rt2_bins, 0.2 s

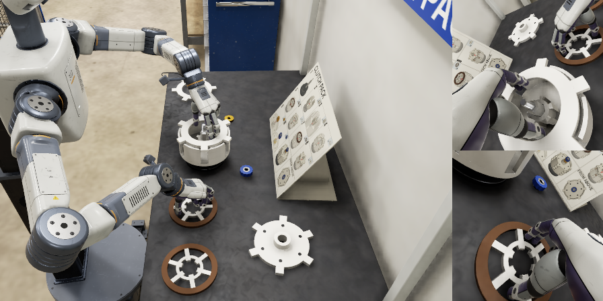R 433 -257 18, 0 0 -100, 92 38 0, 83, tips 15 -2 125, 23 95 126, 7 95 125, -10 40 66, -22 39 59. L 496 -28 135, -4 -3 -100, -51 86 0, 78, tips 15 -10 128, 23 -103 125, 6 -102 126, -10 -40 66, -22 -39 60. Base. Camera 397 -1022 939, 13 73 -67, 99 -17 1

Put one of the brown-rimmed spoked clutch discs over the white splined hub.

0 128 128 127 128 128 128 88 128 135 128 128 121 128 128 122 128 128 128 128 128 128 128 128 128 121 128 128 128 0 129 128 128 128 128 128 127 128 128 128 128 128 128 128 128 128 128 128
